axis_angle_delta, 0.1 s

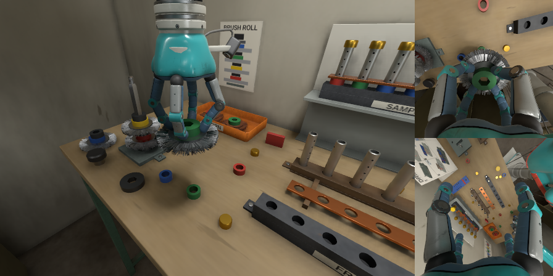R 354 -270 559, 0 0 -100, 0 100 0, 126, tips 0 -73 123, 72 0 123, 0 72 123, -72 0 123. L 367 190 172, -2 -1 -100, 34 -94 0, 36, tips 0 25 122, 30 0 123, 0 -24 121, -25 0 122. Base. Head 28 31. Camera 156 42 304, 75 40 -52, 47 -88 0

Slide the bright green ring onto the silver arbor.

right position: 0.0 0.0 0.0; ring: 0.0 0.0 0.0
left position: 2.2 5.1 2.5; rotation: 0.04 -0.02 1.00 12.8; gripper: 2.1; thumb: 0.0 -1.1 -0.4; index: -2.4 0.0 -1.0; middle: 0.0 1.5 -0.6; ring: 1.9 0.0 -0.8
base: 0.0 0.0 0.0
head: -0.2 0.0
